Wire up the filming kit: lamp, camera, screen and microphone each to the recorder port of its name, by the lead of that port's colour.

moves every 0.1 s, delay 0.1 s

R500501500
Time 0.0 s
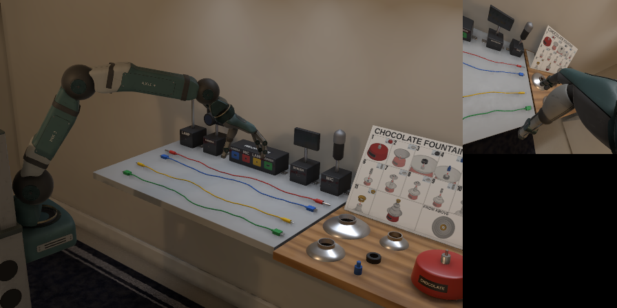C522 R516678692500600501599500516096t515488623i521606624m504606625e401618669

hold
R500502500e500497500
Re500493500
Re501490500
R500502500e501488500
Re501486500
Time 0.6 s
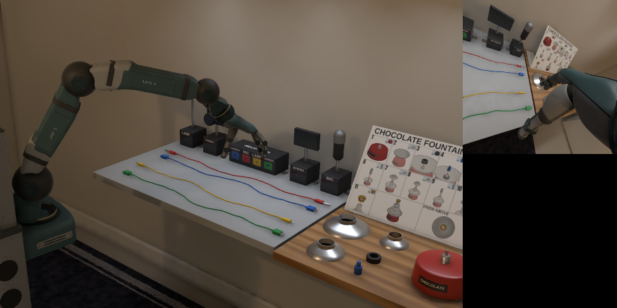C522 R516678692500600501599500516096t515488623i521606624m504606625e402616669

Re502483500
Re503482500
Re503481500
Re503481500
Re504481501
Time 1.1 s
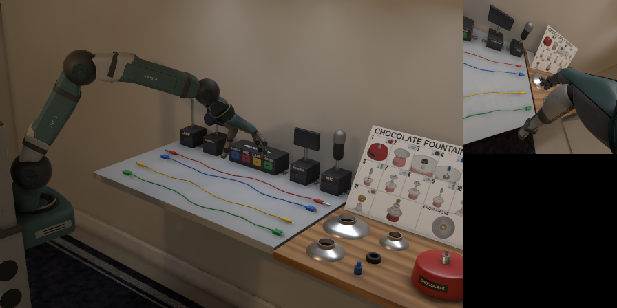C522 R516679692500600501599500516096t515488623i521606624m504606625e403608669

Re504481501
Re504481501
Re505481501
Re505481501
R500501500e505482501
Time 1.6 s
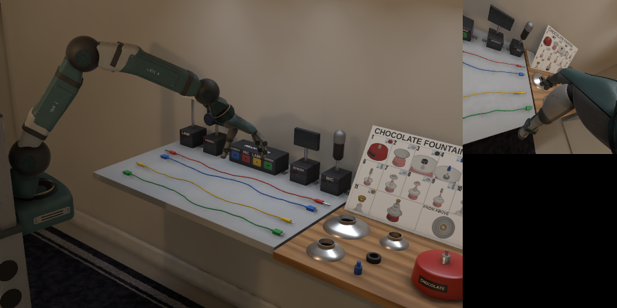C522 R516679692500600501599500516096t515488623i521606624m504606625e406599670

Re504485501
Re503489500
R500500500e502492500
Re500494500
hold
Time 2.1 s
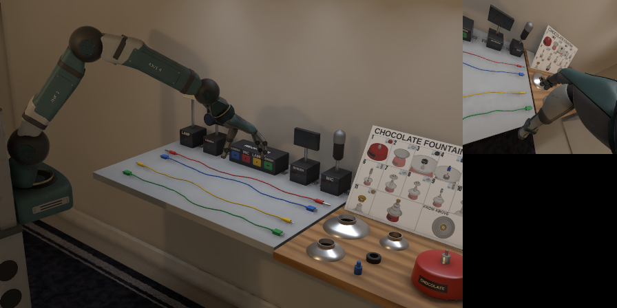C522 R516679692500600501599500516096t515488623i521606624m504606625e409592670

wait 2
Rm500498500
Ri498500500m500481499
Ri496500500m500456485
Ri495500500m501446462
Rm502460457
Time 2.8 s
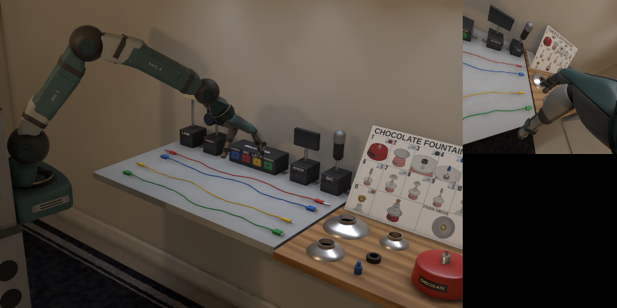C522 R516679692500600501599500516091t515488623i519605624m504583622e409592670

Ri498500500m502483470
hold
Rm500499494
Rm500500495
B502500496
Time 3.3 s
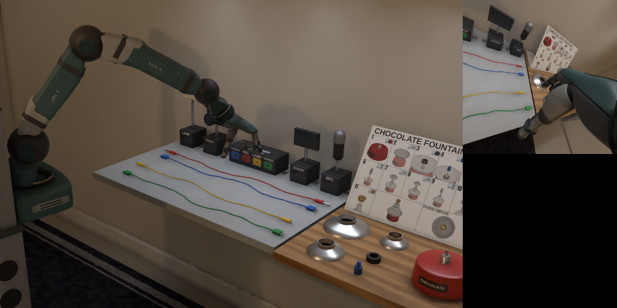C522 R516678692500600501599500516072t515488623i516605624m506543578e409592670

B507500484
B514500468
R501502499 B521499452
B527499440
R501501499 B531498431
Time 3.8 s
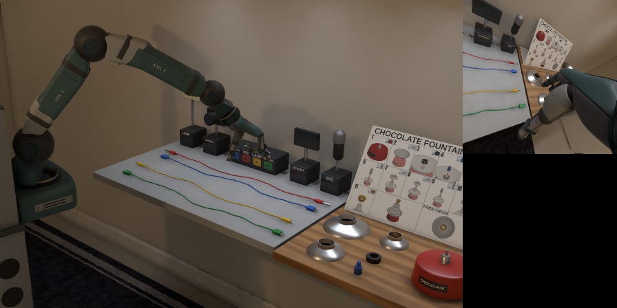C522 R522678683500600501600500508072t515488623i516606624m506544574e414591669

R501501499 B533498426
B533498423
B532498427
B530498432
B526498443
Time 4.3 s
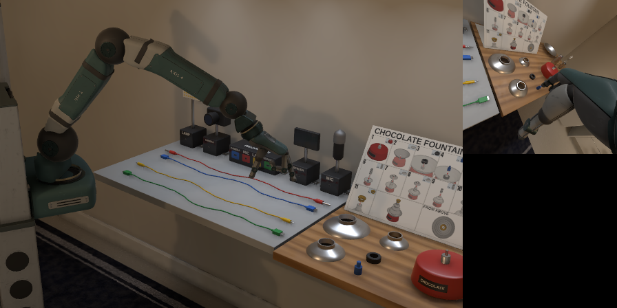C522 R538678647500600501598500482072t515488623i516606624m506544574e429592662

R500501500 B520499456
B513499471
R499500501 B506500487
R499500502
hold
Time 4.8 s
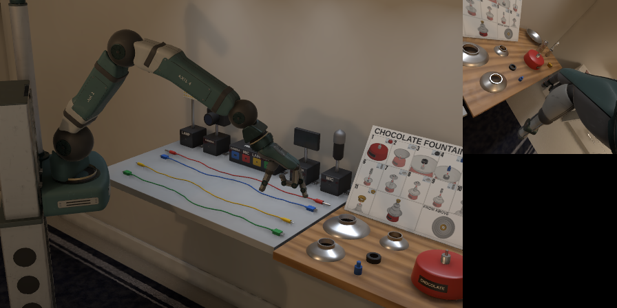C522 R543679627500600501595500468072t515488623i516606624m506544574e437592657

hold
hold
hold
B505500500
B515500501
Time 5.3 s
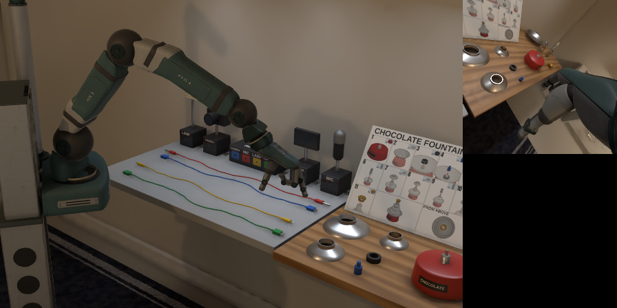C522 R542678628500600501595500469072t515488623i516606624m506544574e437591657

B529500502
B541500504
B551500505
B558500505
B564500506
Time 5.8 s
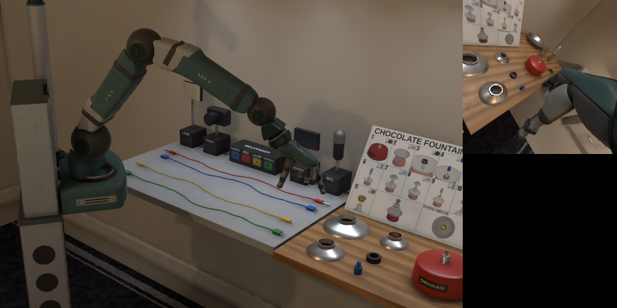C522 R558678633500600501595500469072t515488623i516606624m506544574e452591662

B568501506
B570501507
B569500505
B565500504
B559500505
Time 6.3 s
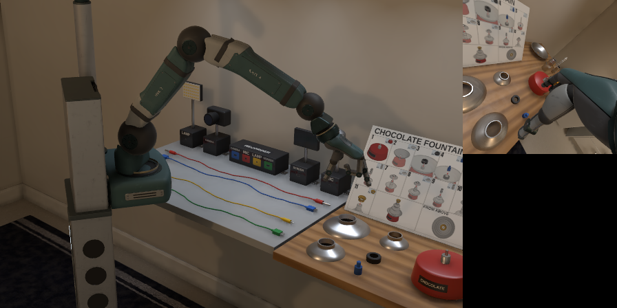C522 R591678647500600501596500471072t515488623i516606624m506544574e485591673

B550500505
B540500503
B529500503
B517500502
hold
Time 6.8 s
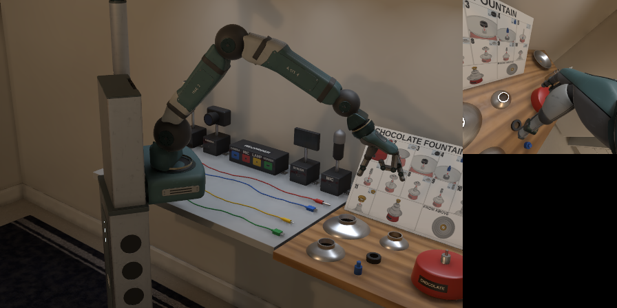C522 R615679656500600501596500472072t515488623i516606624m506544574e508591681

hold
hold
hold
hold
hold
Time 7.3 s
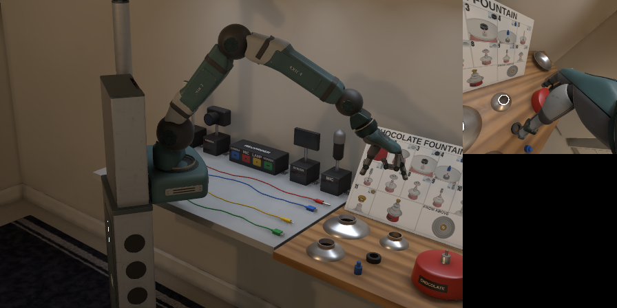C522 R616678657500600501596500473072t515488623i516606624m506544574e509591682

R496503509501500501500t500504501i500496501
R492506521503499503500t500512501i500489501
R487509534504499505500t500512501i500487501
R483511543505499505500t500513500i500487500
R480512549505498505500t500512500i500487500
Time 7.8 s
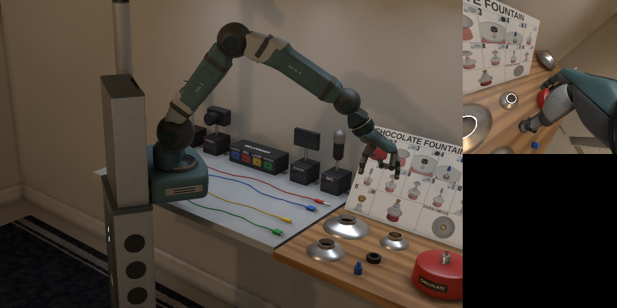C522 R613680664497600504596504474056t515498624i516594625m506544574e508590684

R477513552505498504500t500513500i500487500
R476513552505498503500t500513500i500487500
R474513551505498502500t500511500i500489500
R473513551504497501500t500509500i500495500
R472513551504497501500t500502500i500496500
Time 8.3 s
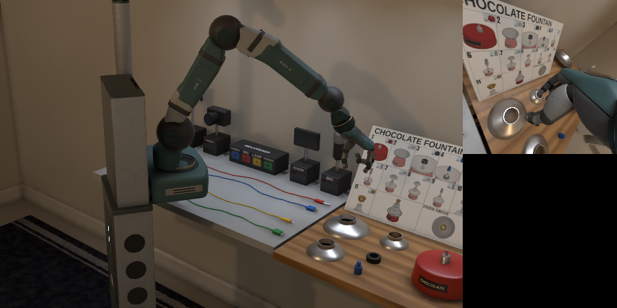C522 R601686689490599512597512477027t515517624i516574625m506544574e502586691

R471513551504497501500t500502500
R471513550504497501500t500503499i500496499
R469513549504496500500t501515497i501485497m500500498
R468513549504495500500t500505499i500496499m500500499
R467512549504495500500t501512498i501489498m500500498
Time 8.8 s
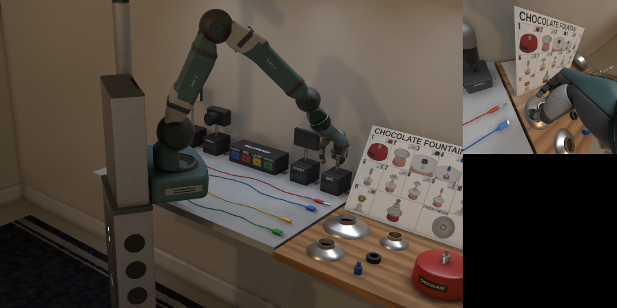C522 R586692714489598519598514485015t515525623i516566624m506543574e495583697

R466513549505495500500t499493502i499509502m500500502
R465512548505494500500m500500502
R464512547505493500500
R463512546505493500500t500497500
R463513545505493499500
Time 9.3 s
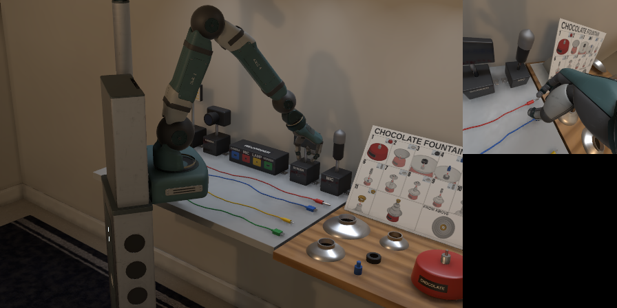C522 R568698737487596524599514496018t515524625i515570625m506543574e489582702

R461512545505492499500
R460512545505492500500
R459512544505491500500
R459512543506491500500
R457512542506491500500
